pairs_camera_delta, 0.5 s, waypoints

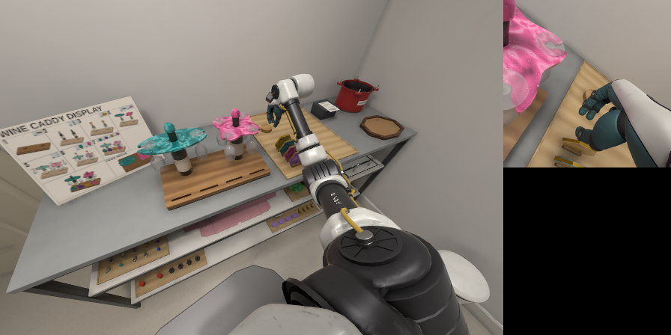R 98 -202 776, -3 67 74, -41 -68 60, 18, tips 15 31 125, 23 63 126, 6 63 125, -10 40 66, -21 39 60. Base. Head -35 45. Camera 622, 3 -67 -74

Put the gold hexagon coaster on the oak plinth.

position x=+68 y=+31 z=+74 rotation rx=+0.3 ry=-2.4 rz=-3.1 grip=+1 thumb thumb_x=+0 thumb_y=+0 thumb_z=+0 index index_x=+0 index_y=+0 index_z=+0 middle middle_x=+0 middle_y=+0 middle_z=+0 ring ring_x=+0 ring_y=+0 ring_z=+0 little little_x=+0 little_y=+0 little_z=+0 | base forward=+0 left=+0 turn_left=+0.0
